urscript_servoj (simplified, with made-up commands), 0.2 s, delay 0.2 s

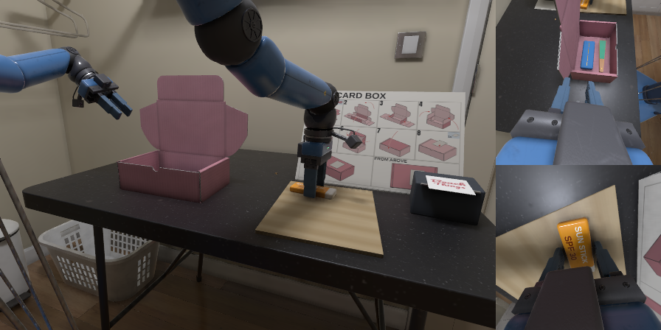R joints 20 30 49 0 -79 -101, 565 -394 23, 0 0 -100, 99 -17 0, 60. L joints 17 14 90 50 -106 -97, 528 179 194, 11 -74 -66, -99 0 -16, 32. Torso joints 717. Base. Camera -117 -476 259, 90 35 -26, 36 -93 1
right: servoj([0.3528, 0.5221, 0.8494, -0.0005, -1.3704, -1.7542])
right: rq_move(93)
left: servoj([0.2953, 0.2515, 1.5696, 0.8792, -1.8490, -1.6897])
left: rq_move(168)
set_torso([0.717])
set_base([0.000, 0.000, 0.0000])

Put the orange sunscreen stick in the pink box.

right: servoj([0.3526, 0.5222, 0.8517, -0.0006, -1.3726, -1.7542])
right: rq_move(140)
set_base([0.000, 0.000, 0.0006])
